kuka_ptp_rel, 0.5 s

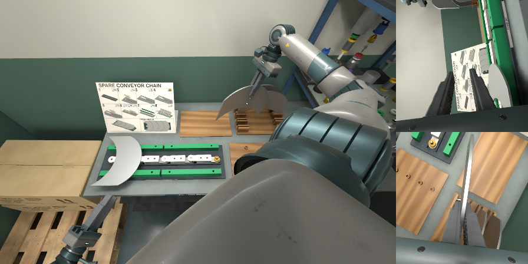R joints -17 67 30 90 -98 99 105, 394 -675 297, 6 24 -97, 92 -40 -4, 6. L joints 41 47 -107 93 48 45 85, 467 81 162, 39 -92 2, 0 -2 -100, 30. Torso joints 896. Base. Head -43 54. Camera 107 -52 851, 42 -40 -81, -68 -73 0

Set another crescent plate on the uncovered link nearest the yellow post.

R: PTP_REL {A1 5.55, A2 -7.07, A3 -5.86, A4 9.14, A5 4.21, A6 -6.20, A7 -6.84}
R: GRIP(0.4)
L: PTP_REL {A1 0.01, A2 0.07, A3 0.04, A4 0.20, A5 0.05, A6 -0.12, A7 -0.11}
